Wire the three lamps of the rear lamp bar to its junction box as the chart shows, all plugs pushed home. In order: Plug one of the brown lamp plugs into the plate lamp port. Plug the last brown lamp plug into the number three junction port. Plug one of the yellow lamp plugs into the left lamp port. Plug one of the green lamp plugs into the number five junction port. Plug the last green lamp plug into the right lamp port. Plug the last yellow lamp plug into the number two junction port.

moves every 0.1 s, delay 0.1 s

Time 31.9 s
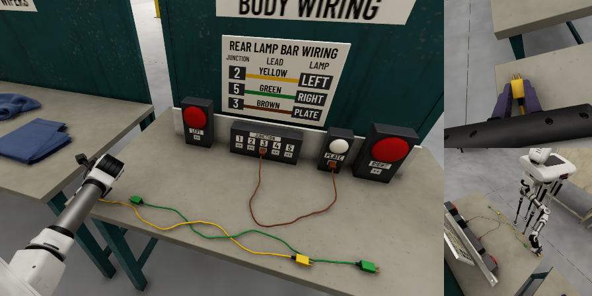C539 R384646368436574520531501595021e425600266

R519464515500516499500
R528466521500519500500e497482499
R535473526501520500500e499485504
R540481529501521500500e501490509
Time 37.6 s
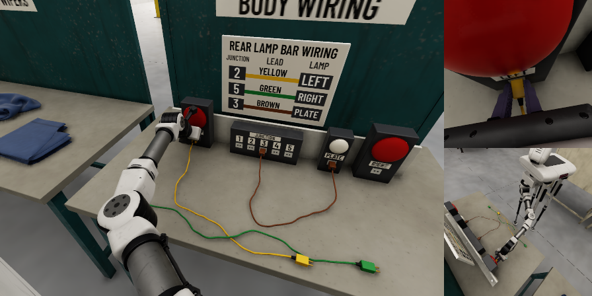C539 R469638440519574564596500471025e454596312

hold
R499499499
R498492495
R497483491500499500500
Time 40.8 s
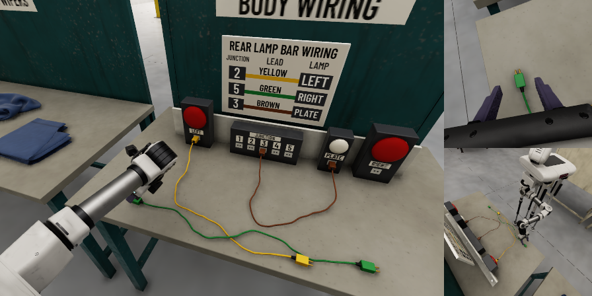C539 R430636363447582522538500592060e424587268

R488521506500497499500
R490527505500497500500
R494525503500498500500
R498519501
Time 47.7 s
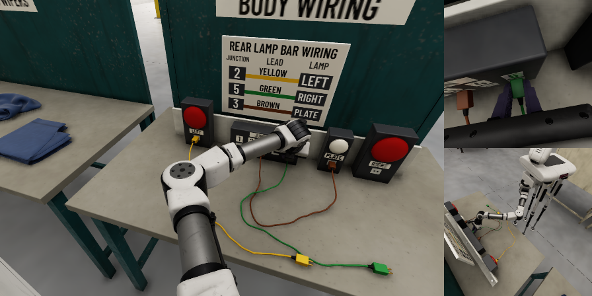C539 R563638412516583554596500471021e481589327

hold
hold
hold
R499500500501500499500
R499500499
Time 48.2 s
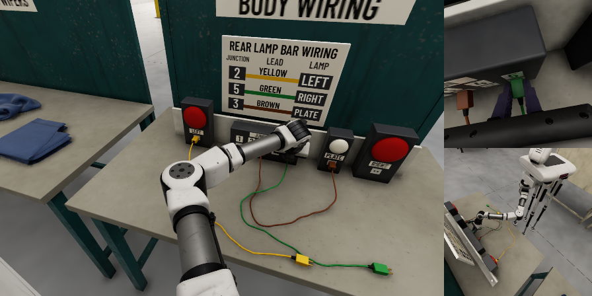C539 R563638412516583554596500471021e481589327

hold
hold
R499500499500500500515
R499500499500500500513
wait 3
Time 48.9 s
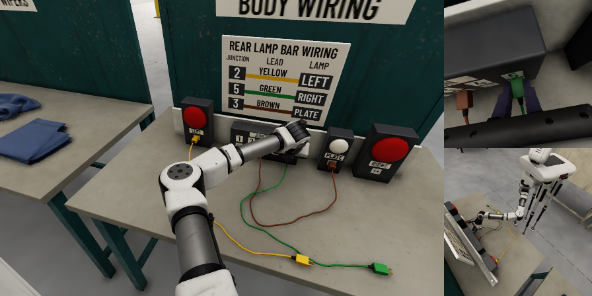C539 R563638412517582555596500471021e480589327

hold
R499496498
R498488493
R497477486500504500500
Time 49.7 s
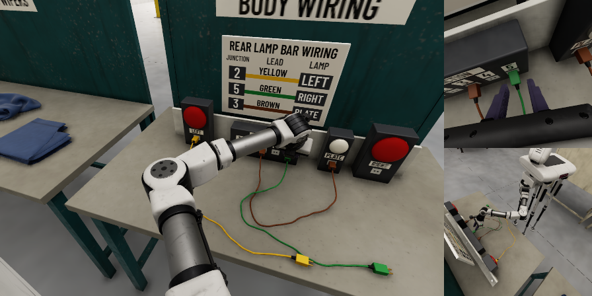C539 R562626403524581553591500459034e472584324

R519497452501520499500
R522503452501520499500
R523506451501520498500
R523506451501520498500
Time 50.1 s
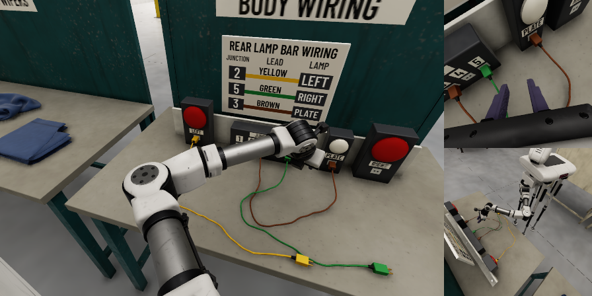C539 R569623386537580547579500438034e465585321

R522507451500520498500
R522507452500520499500
R522506452500520499500
R522506451500520498500
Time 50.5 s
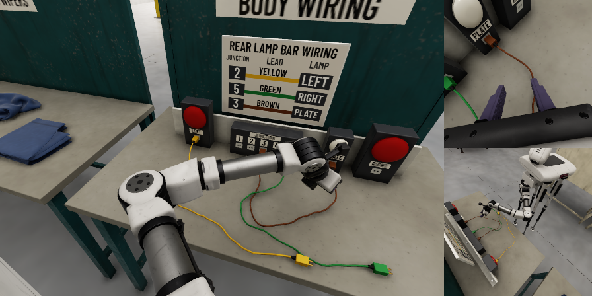C539 R580626364552578534555500416046e463589319

R521507451500520498500
R521507451501520498500
R521507451501519498500
R520510452500519498500
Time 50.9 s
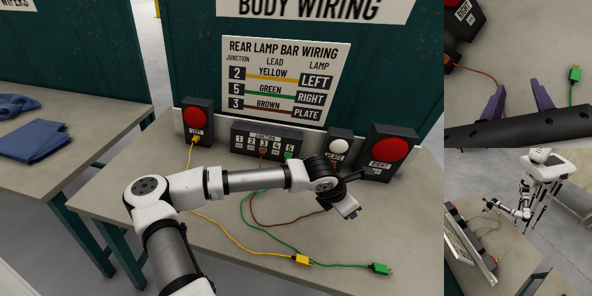C539 R589629344561577519529500404046e464592319

R520514453499520498500
R518518455499519498500
R517521458500519498500
R513521465500516499500
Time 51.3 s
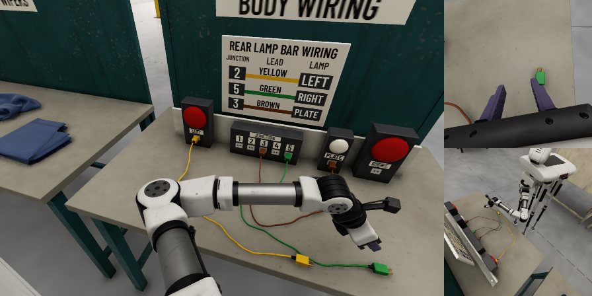C539 R598635324566575501501500400046e469597321

R510518475500512499500
R505513486500507499500
R502506494
R500501498499501500500
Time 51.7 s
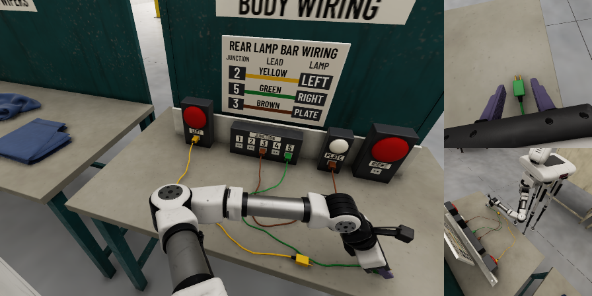C539 R602643313566574489483501401046e473602322

R500500500
hold
hold
R503505503501502500492
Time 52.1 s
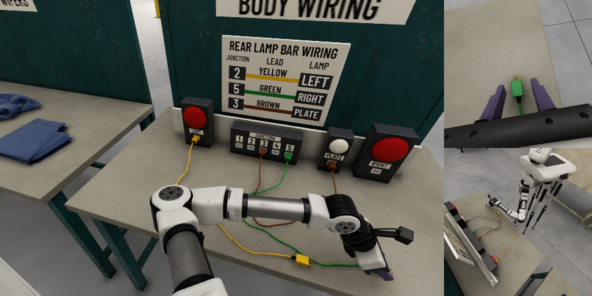C539 R602643313566574488482500402046e474602322

R506510505501504500500
R505514504500504500500
R502514502500503500500
R500509500
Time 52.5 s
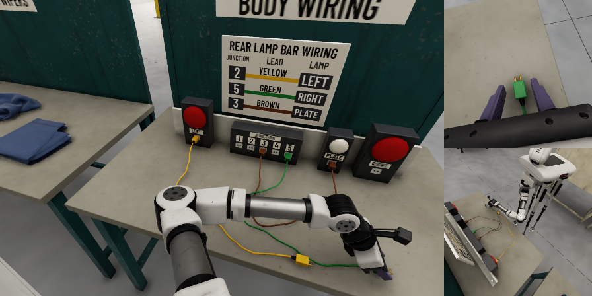C539 R604646314565574486479500402046e476604323

hold
hold
R500500500500500500462
hold
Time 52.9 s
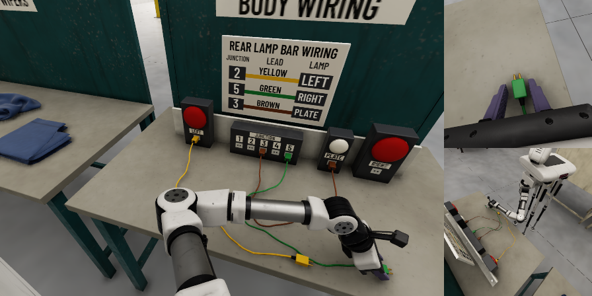C539 R604649314565574485477501403038e476605322

hold
hold
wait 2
R501491503500497500500
R503481506500493500500
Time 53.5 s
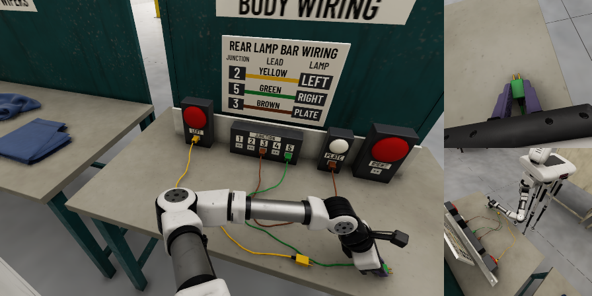C539 R604649314565575485477501403021e476605322

R505473511500487500500
R507470515500483500500
R511471521500481500500
R513474526500481500500
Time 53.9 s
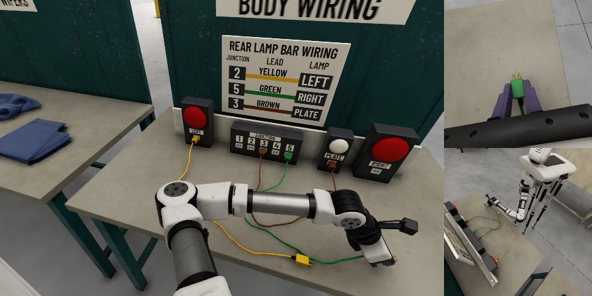C539 R606639318567574496493500400021e477600324

R516480530500481500500
R517485533500481500500
R518490535500481500500
R517493536500481500500
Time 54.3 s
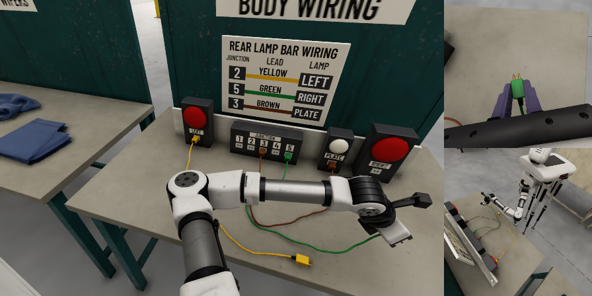C539 R612630330565574514521500402021e484595328

R518496536500481500500
R518498536501481500500
R518498536501480500500
R517498536501480500500
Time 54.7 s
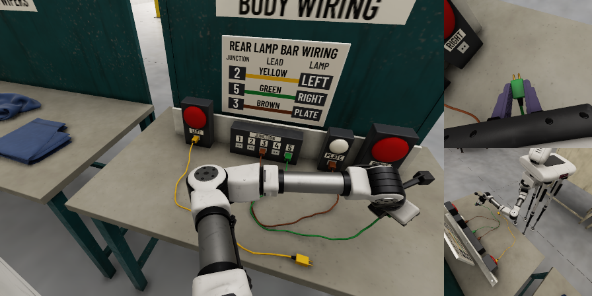C539 R618628344560574529543499410021e495594330

R517498535500481500500
R517499535500481500500
R516501535500481500500
R516504536501481501500
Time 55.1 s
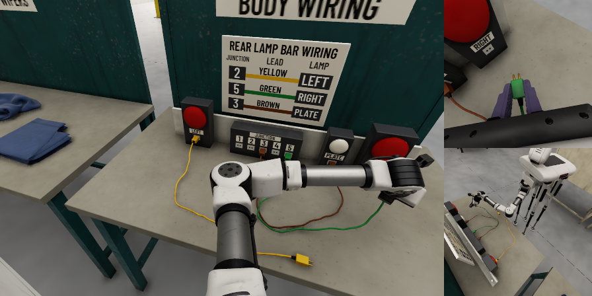C539 R626627360549574546569499428021e508593332

R515508535501481501500
R514512534501481500500
R511517532500481500500
R509521529500481500500
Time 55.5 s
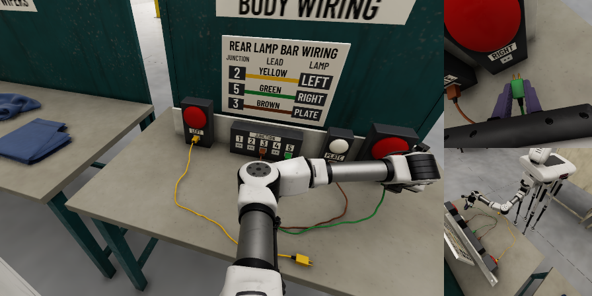C539 R632629373536574556585500447021e523592331

R507520523501484500500
R505516516501489500500
R502509509500494500500
R500504503
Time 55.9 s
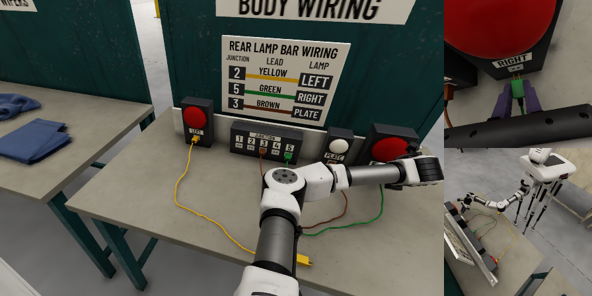C539 R635637385520574564596500471021e535594328

hold
hold
hold
R501500501500500501500
R502499502
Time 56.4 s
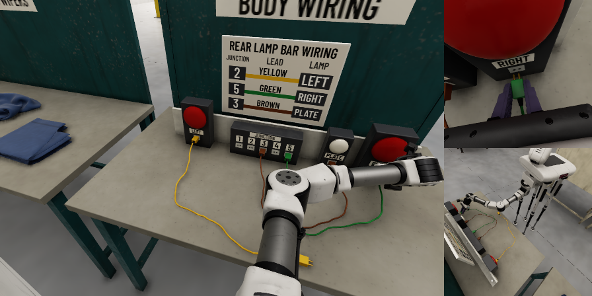C539 R635638386519574564596499473021e536595328

R503499502
R502499502
R502499503
R502499505
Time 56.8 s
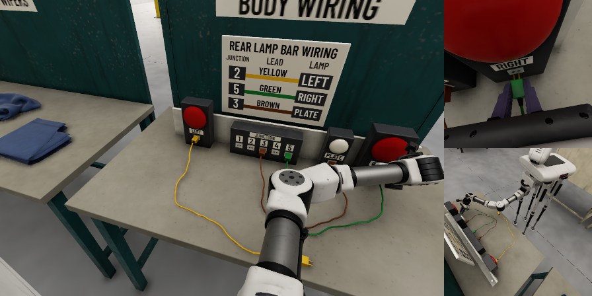C539 R636638386518574564596500473021e538594327

R502500506
R502500506
R502500506
R502500507
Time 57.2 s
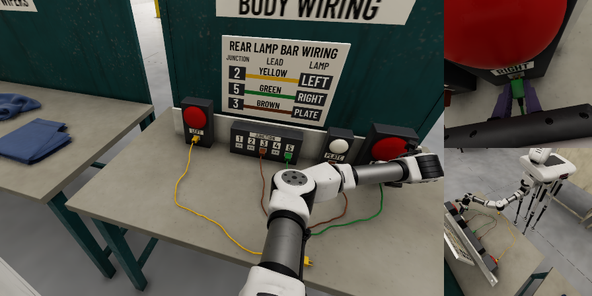C539 R637638388518574564596500473021e539594327

R502500507
R502500508501500500500
R503500510
R503500511
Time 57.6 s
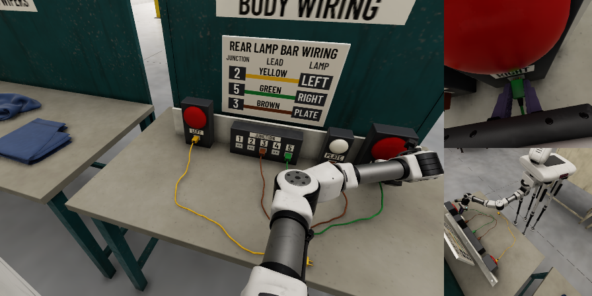C539 R637638390517575564596501473021e541594326

R503500511
R500501501500500500500
R500501501501500499500
hold
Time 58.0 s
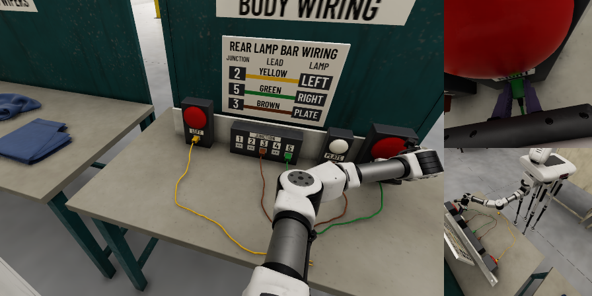C539 R638638391517575563596501473021e542593326

hold
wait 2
R500500500
R500500499
hold
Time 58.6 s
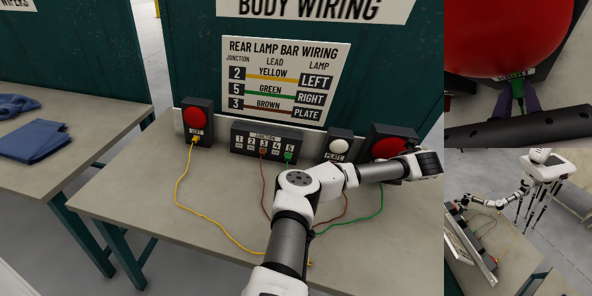C539 R638638390517575564596501473021e541594326

hold
R499500499500500500515
R499500499500500500513
hold
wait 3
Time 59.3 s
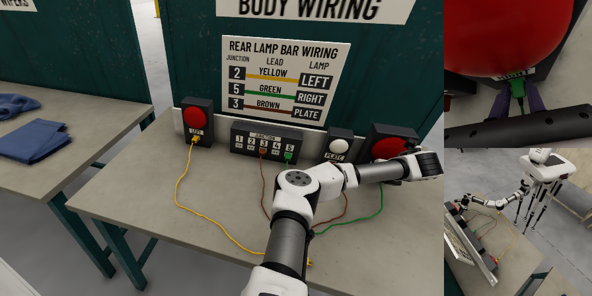C539 R637638390517574564596501473035e541594326

R499495498
R498487493
R495476486500504500500
R490468478499511500500
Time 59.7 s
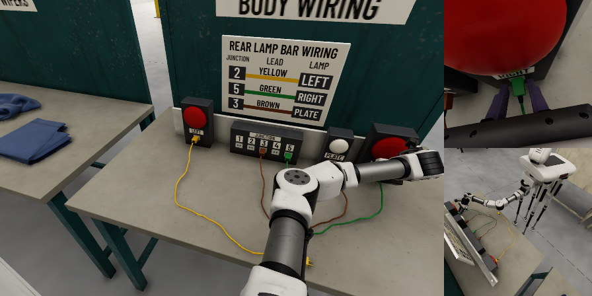C539 R637635389517575564596501473034e540593327

R481468472499516500500
R471474468499519500500
R463485466498520501526
R457494467498520501500
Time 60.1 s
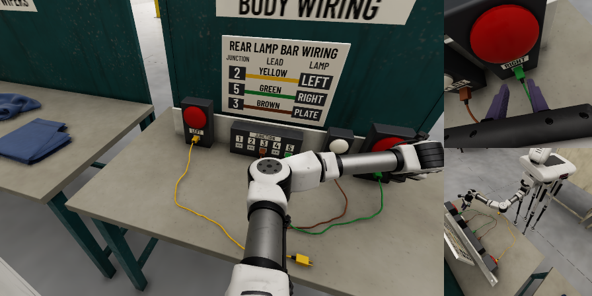C539 R632624380528575560590501457034e523589331

R455500467498520501500
R454502468498520501500
R455502468498520501500
R454502467498520501500
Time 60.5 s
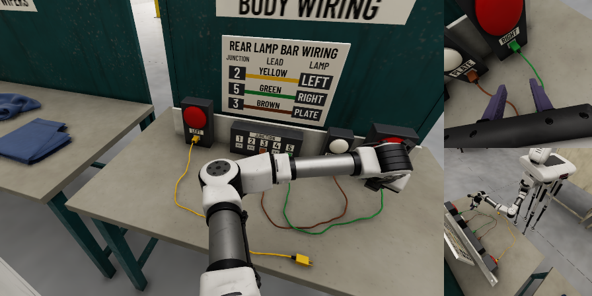C539 R612622364544576547572501431049e497591331

R454502467498521501500
R453502468498521501500
R453503468499520502500
R453503467499520502500
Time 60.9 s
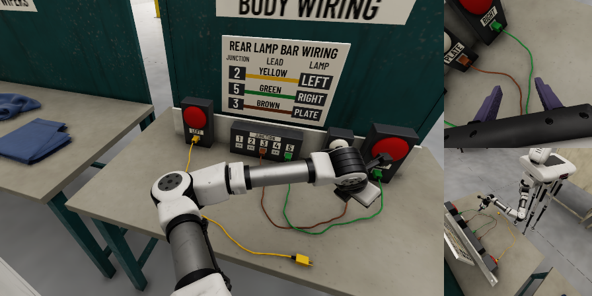C539 R593623351554578531549500413060e473595324

R454503467499521502500
R453503467498521501500
R453506468499520501500
R453510469499520501500
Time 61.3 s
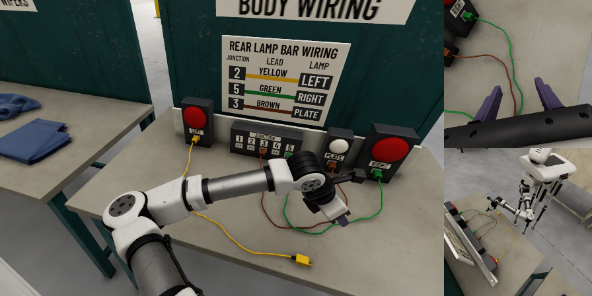C539 R574624337559580514523501403060e453598310

R456515470499520502500
R460521472499519502500
R467522477500517502500e480518467
R476519484500513501500
